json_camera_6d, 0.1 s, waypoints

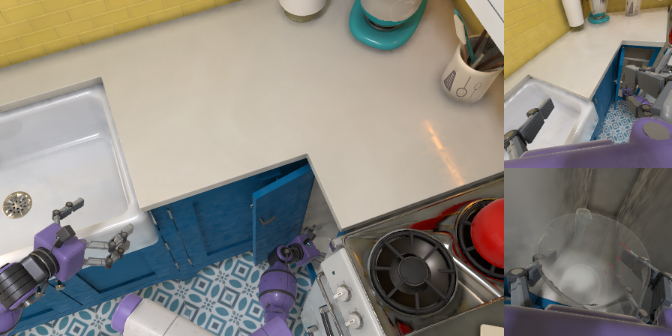R 282 275 1972, 75 -12 65, 46 80 -38, 113. L -325 112 1180, 50 -44 75, 82 52 -24, 128. Camera 2206, 0 -42 -91
{"right": {"position": [0.282, 0.275, 1.972], "rotation": [0.472, -0.581, -0.663, 0.458, 0.804, -0.379], "gripper": 0.113}, "left": {"position": [-0.325, 0.112, 1.180], "rotation": [0.285, -0.732, -0.619, 0.820, 0.520, -0.238], "gripper": 0.128}}

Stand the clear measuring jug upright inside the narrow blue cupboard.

{"right": {"position": [0.308, 0.270, 1.977], "rotation": [0.469, -0.570, -0.675, 0.443, 0.813, -0.378], "gripper": 0.100}, "left": {"position": [-0.325, 0.111, 1.179], "rotation": [0.285, -0.732, -0.619, 0.820, 0.520, -0.238], "gripper": 0.128}}
